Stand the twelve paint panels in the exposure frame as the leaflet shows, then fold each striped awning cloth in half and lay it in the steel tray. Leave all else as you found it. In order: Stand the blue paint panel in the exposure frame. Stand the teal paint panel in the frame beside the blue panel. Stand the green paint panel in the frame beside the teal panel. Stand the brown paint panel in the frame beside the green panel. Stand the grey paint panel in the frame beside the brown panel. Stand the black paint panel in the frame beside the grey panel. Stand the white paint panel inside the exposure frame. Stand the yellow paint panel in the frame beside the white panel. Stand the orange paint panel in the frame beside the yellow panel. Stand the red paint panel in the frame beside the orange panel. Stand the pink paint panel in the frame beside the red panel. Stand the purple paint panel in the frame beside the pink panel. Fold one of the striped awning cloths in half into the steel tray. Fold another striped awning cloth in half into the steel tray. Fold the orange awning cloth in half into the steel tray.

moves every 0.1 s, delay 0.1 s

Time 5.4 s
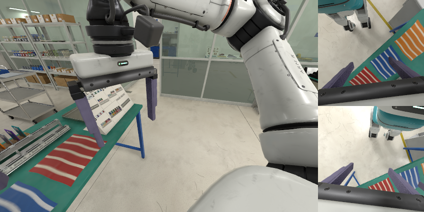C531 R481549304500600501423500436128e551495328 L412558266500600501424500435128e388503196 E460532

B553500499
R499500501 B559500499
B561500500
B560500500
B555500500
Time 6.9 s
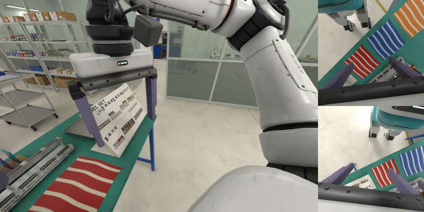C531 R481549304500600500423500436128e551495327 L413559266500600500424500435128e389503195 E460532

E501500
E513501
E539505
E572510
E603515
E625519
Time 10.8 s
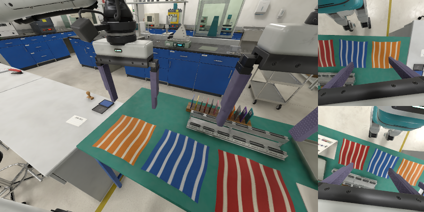C539 R550546289500600500403500526128e609492245 L479556323501600500403501526128e408501301 E515540

B509500582
B509500580
B509501578
B509501576
B508501573
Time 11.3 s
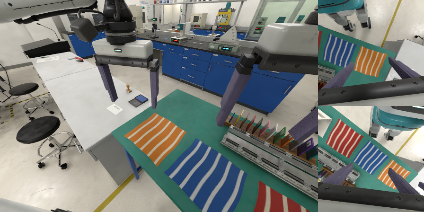C539 R550546289500600500403500526128e609492245 L479556323501600500403501526128e408501302 E515540

B508500570
B507500566
B507500562
B506501557
B506501552
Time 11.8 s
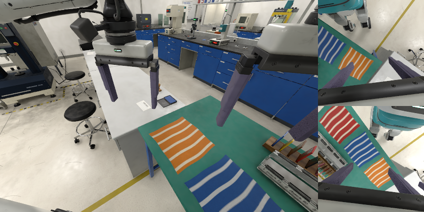C539 R550546289500600500403500526128e609492245 L479556323501600500403501526128e408501302 E515540

L501500500 B505500546
R501500499 B505500540
B504500535
B503500529
B502500522
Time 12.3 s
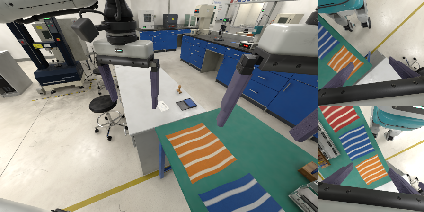C539 R550546289500600500403500526128e609492245 L479556323501600500403501526128e408501302 E515540

B502500516
R501500500 L501500500 B501500509
R501500500 L501500500
hold
hold
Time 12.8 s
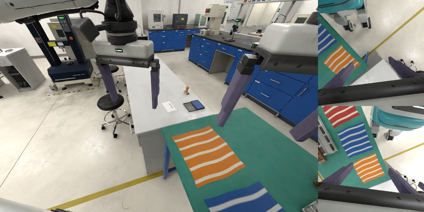C539 R550546289500600500403500526128e609492244 L479556323500600500403501526128e408501302 E515540

hold
hold
E490500
E469501
E438502
E407502
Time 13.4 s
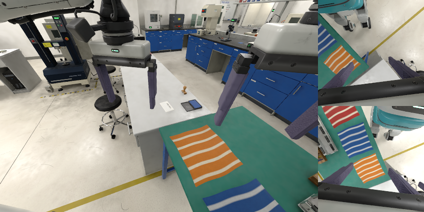C539 R548546291500600500402500522128e608492249 L476556322500600500402500521128e405501298 E513540

E379503
E360503
E349504
E349504
E360504
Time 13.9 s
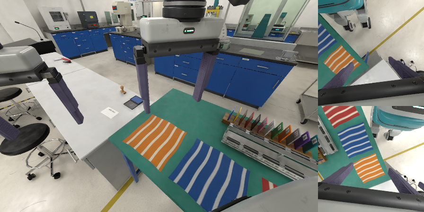C540 R502546308500600500409500459128e576492311 L426555290500600500409500459128e384500229 E476541

E379503
E407502
E441501
hold
hold
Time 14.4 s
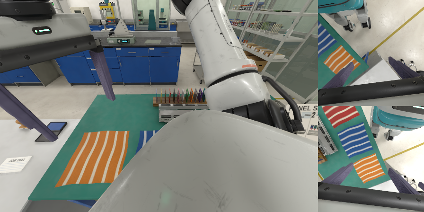C541 R457546295500600500450500414128e515492341 L405555236500600500450500413128e407500162 E440542

hold
hold
hold
hold
R503503505500504500500
R506505510500509500500
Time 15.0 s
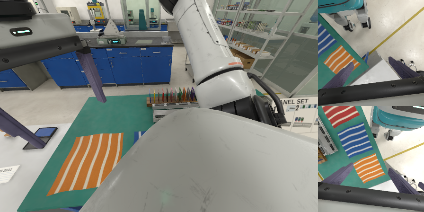C541 R454546294500600500453500412128e511492341 L405555232500600500453500412128e410500158 E438542

R509508514500514500500
R511510516500517500500
R511510518500518500500
R511509518500517500500
R511510518500517500500e518505506
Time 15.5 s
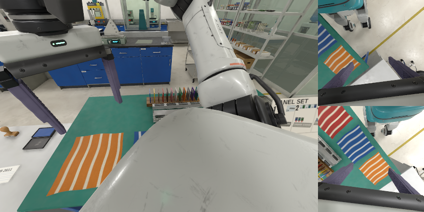C541 R459551302500600500429500429128e518495346 L405555232500600500453501412128e410500158 E438542

R511510518500517499500
R511510517500518499500
R510510518500518500500
R511510518501517500500
R511510517501517500500
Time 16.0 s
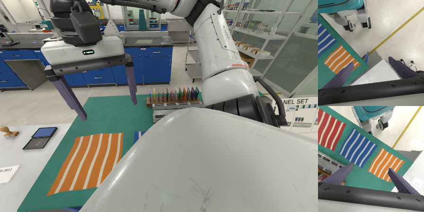C541 R466557313500600500409500460128e530501351 L405555232500600500453501412128e410500158 E438542

R511510517500517500500
R511510518500517500500
R511510519500517500500e517510503
R511510518500518499500
R511509517500518500500
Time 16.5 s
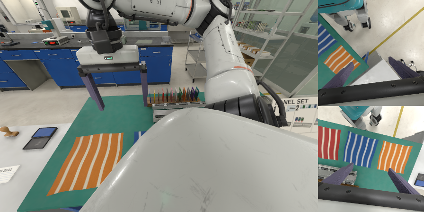C541 R471562322500600500401500489128e538506353 L405555232500600500453501412128e410500158 E438542

R511510517500517500500
R511510518501517500500
R511510518501517499500
R511510518500517500500
R510510518500518500500
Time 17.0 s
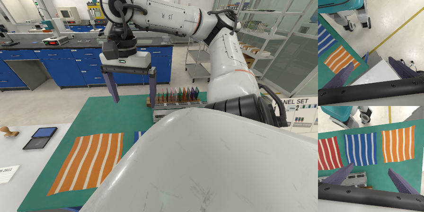C541 R477567332500600500402500522128e546514355 L405555232500600500453501412128e410500158 E438542

R511510518500518500500
R511510518500517500500
R511510518500517500500
R511510518501517499500
R511510518501518499500
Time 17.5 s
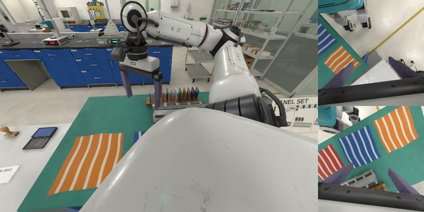C541 R483573342499600499415500553128e555524355 L405555232500600500453501412128e410500158 E438542

R511510517500518500500
R511510517500517500500
R511510518500517500500
R510510518500517500500
R511510518501517500500
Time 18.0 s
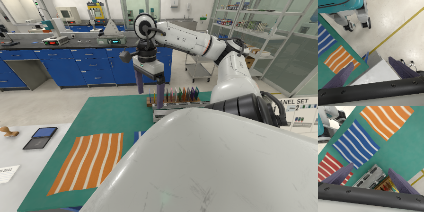C541 R489579351499600499438500578128e561532354 L405555232500600500453501412128e410500158 E438542

R511510518501517499500
R511509517500517499500
R509507514500514500500
R506505510501510500500
R503503505
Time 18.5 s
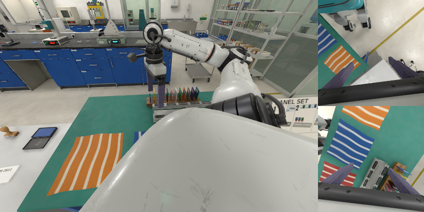C541 R495583360500600500464500593128e566538352 L405555232500600500453500412128e410500158 E438542

R501501501500501500500
hold
hold
R499501504500504500500
R500503509500509500500
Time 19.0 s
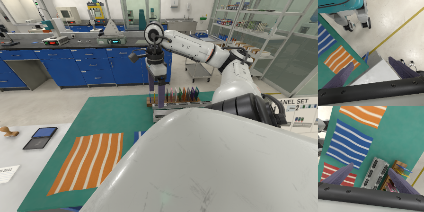C541 R495584361500600500467500594128e567539352 L405555232500600500453500412128e410500158 E438542

R501504513500514500500
R501504515500516500500
R501505516500517500500
R501505516501518500500
R501505516501518500500
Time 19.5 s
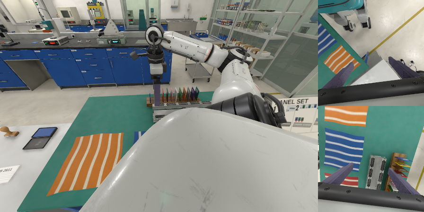C541 R496586369500600499495501600128e566538352 L405555232500600500453500412128e410500158 E438542

R501505516500517500500
R501505516500517500500
R501504516501517500500
R501504516501517500500
R501505516500517500500
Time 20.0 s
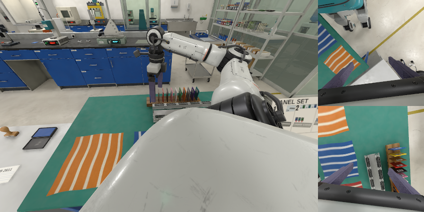C541 R496589377500600500528500596128e565538352 L405555232500600500453500412128e410500158 E438542

R501505516500517500500
R501505516500517500500
R501505516501517500500
R501505516501517500500
R501505516500517500500
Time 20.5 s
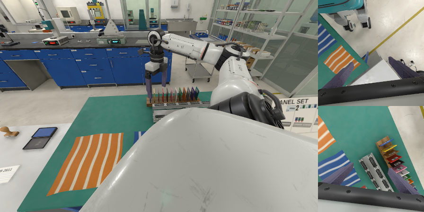C541 R497592386500600500558500582128e563536353 L405555232500600500453500412128e410500158 E438542

R502505516500517500500
R501504513501514500500
R501502509501510500500
hold
R500500501500501500500
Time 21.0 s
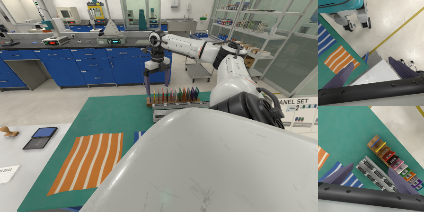C541 R498594393500600500577500564128e561535354 L405555232500600500453500412128e410500158 E438542

hold
hold
R496502505500504500460
R493505510500508500460
R490507514500512500460
R488507516500514500500
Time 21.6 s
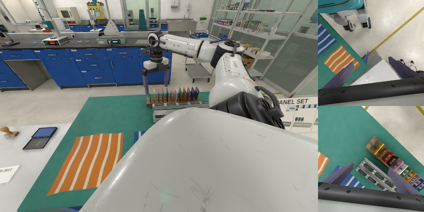C541 R496595396500600500582500557128e559533355 L405555232500600500453500412128e410500158 E438542

R487507517501515500500
R487508518501516500460
R487508518501516500460
R487508518501515500460
R487508517500515501460
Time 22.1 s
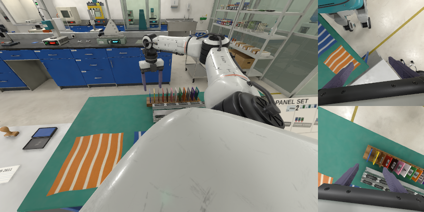C541 R488599406501600500595499531088e547529358 L405555232500600500453500412128e410500158 E438542

R488508517500515501460
R490506514501512500460
R493504510501508500474
R496502505501504500500
hold
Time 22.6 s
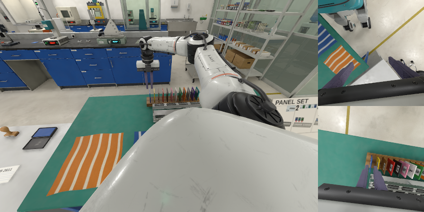C541 R483603413500600500600500509018e536529359 L405555232500600500453500412128e410500158 E438542

R500500500500500500500
hold
hold
R500505500
R501510500
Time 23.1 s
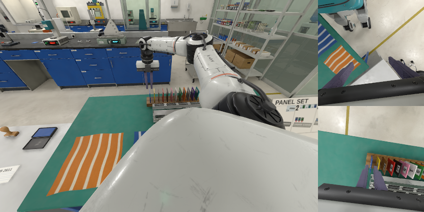C541 R483603413500600500600500509018e535529359 L405555232500600500453500412128e410500158 E438542

R501515500
R500518500500501500500
R500519500
R500519500
R500515500
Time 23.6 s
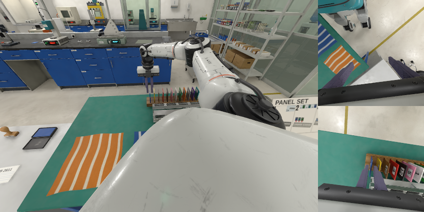C541 R483612413500600500600500508018e534531359 L405555232500600500453500412128e410500158 E438542

R500511500
R500506500
hold
hold
R501500500500500500482
hold
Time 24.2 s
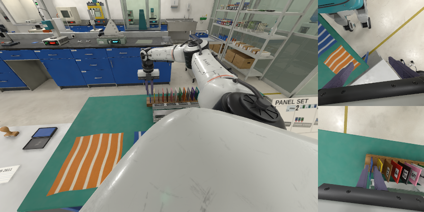C541 R483616413500600500600500508018e534533360 L405555232500600500453500412128e410500158 E438542

hold
hold
hold
hold
hold
hold
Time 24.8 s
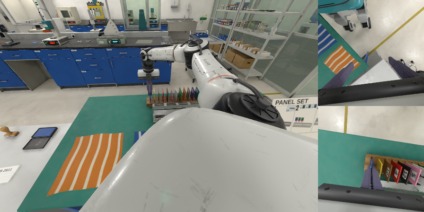C541 R483616413500600500600500508003e534533360 L405555232500600500453500412128e410500158 E438542

R500491500e500492499
R500481500e502491499
R500472500e503491499
R500468500
R500465500
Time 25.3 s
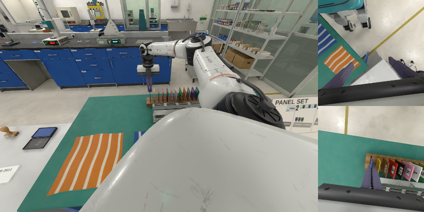C541 R483607413500600500600500508003e535530359 L405555232500600500453500412128e410500158 E438542

R500465500
R499465500
R500467500500499500500
R501473498500496500500
R503480495500492500500
